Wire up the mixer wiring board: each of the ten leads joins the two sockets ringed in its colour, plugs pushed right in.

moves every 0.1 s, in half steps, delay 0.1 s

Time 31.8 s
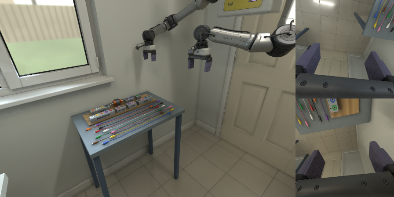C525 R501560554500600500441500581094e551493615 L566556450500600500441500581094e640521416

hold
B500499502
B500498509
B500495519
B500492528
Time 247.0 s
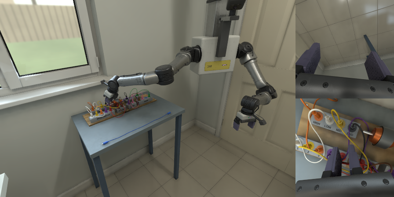C525 R427615489456587523538494592018e524559457 L646655446500600500401500485094e710620496

R594484460489452467500
R591490466493450463500e527426486
R593494468495448459500e523434492
R593496474498450456500
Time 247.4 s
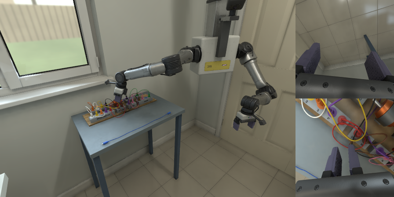C525 R448612481478597504497495600018e532544453 L646655446500600500401500485094e710620496

R594498480502452454500
R596502484506456452500
R597504488510458453500
R599506494514462451500
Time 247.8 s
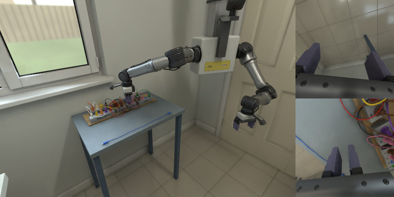C525 R465612478505600505469497595018e536538452 L646655446500600500401500485094e710620496

R598510498518466447500
R600512498523472446500e523510490
R602516499527476446500e527518488
R604520499529484446500e527526488
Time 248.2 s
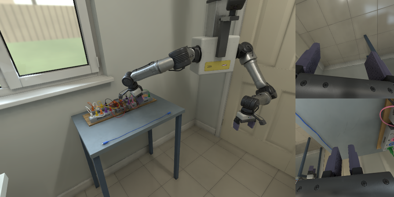C525 R486614477538589524448499586018e542540449 L646655446500600500401500485094e710620496

R604526499530492448500
R607530495530500450500
R605536491528504454500
R595542490523508464500
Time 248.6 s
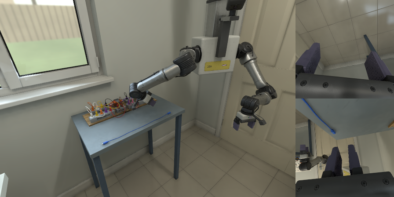C525 R508621476564565541446500584018e548549447 L646655446500600500401500485094e710620496

R581544493516508473500
R558540497
R538534501e514514497
R518520502
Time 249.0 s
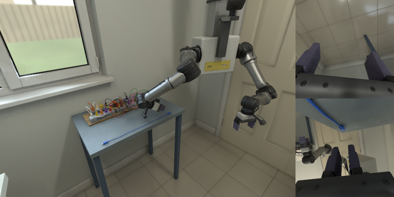C525 R522629475573553543449500586018e552555446 L646655446500600500401500485094e710620496

R506508501500500500500
hold
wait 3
R498500500
hold
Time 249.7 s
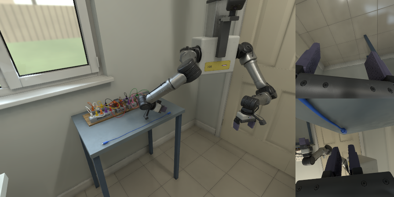C525 R522630476573553543449500586018e552555446 L646655446500600500401500485094e710620496

hold
hold
R513510509500494500495
R529522518500486500500
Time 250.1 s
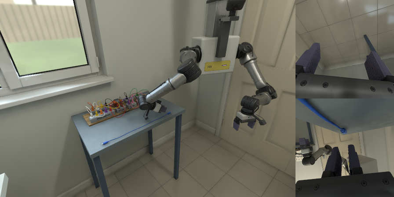C525 R523630476572553544448500585018e553555446 L646655446500600500401500485094e710620496

R534532521500484498500
R529534518500486498500
R515530511500492500500
R506524504
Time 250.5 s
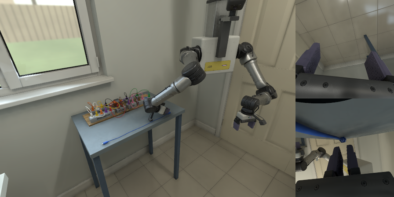C525 R529637480568553551440500580013e559560445 L646655446500600500401500485094e710620496

R502518500
R500512500
R500506500
hold
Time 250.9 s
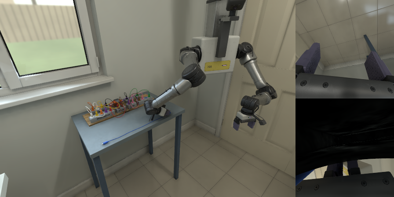C525 R529640480568553551440500580013e559562446 L646655446500600500401500485094e710620496

R500500500500500500488
hold
hold
hold
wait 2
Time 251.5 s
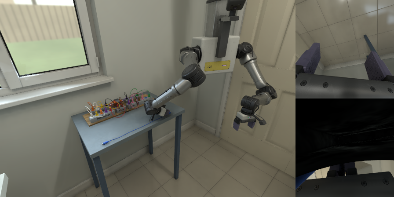C525 R529640480568553551440500580005e559562446 L646655446500600500401500485094e710620496

hold
hold
R494478499
R486450499500500502500
R474426502496506506500e490440497
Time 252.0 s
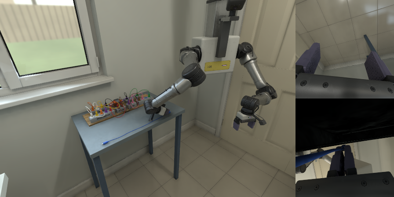C525 R528635480568553551440500580005e559559445 L646655446500600500401500485094e710620496

R463414507493514509500e478428500
R461418507488530519500
R466434499485544531500
R470450495485554539500
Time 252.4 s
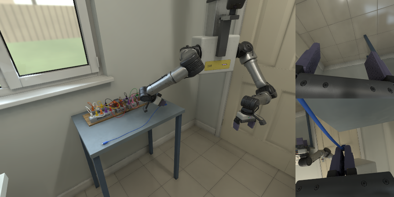C525 R519617480567569528462499593005e555544446 L646655446500600500401500485094e710619496

R468460495487556541500
R462468499490554543500
R457474504496554544500
R455478512500556544500
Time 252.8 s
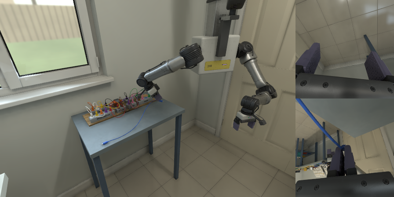C525 R512611480550586502497499600005e554535447 L646655446500600500401500485094e710619496

R452482520504556545500
R451486528510554543500
R451490538515554541500
R454494548519554540500
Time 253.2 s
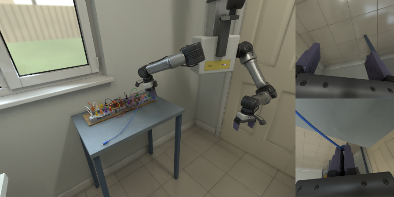C525 R502608486520598494537499593005e557535446 L646655446500600500401500485094e710619496

R457496557523554538500
R461500563527554536500
R466502571529554533500
R473506578534554529500
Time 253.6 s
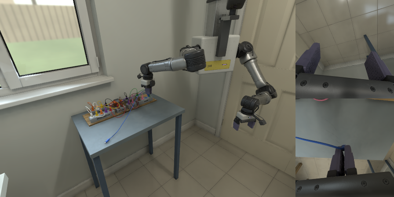C525 R494608499494599510571498571005e559545445 L646655446500600500401500485094e710619496

R481510583536554525500
R489518587538554523500
R494524590537552519500
R495536586533546513500
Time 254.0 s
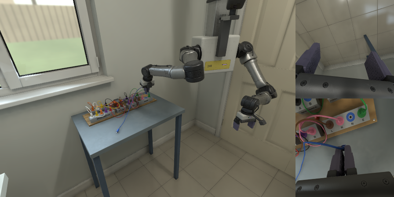C525 R491611517487591539593497538005e558561446 L646655446500600500401500485094e710619496

R494544576527536508500
R493548554516520503500
R493544532506508501500
R495526512
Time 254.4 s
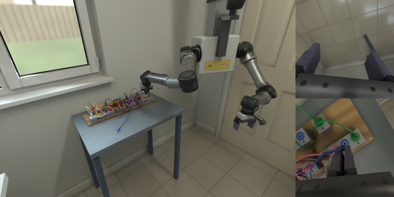C525 R490621529492585553598497520005e552573449 L646655446500600500401500485094e710619496

hold
R500500498
hold
hold
hold
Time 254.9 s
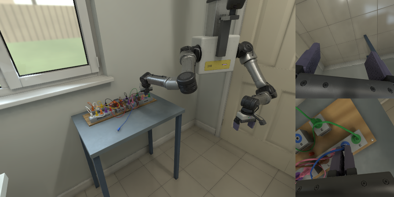C525 R489622530492585552598497520005e552574449 L646655446500600500401500485094e710619496

R500506500
R500512500
R500514500
R500512500
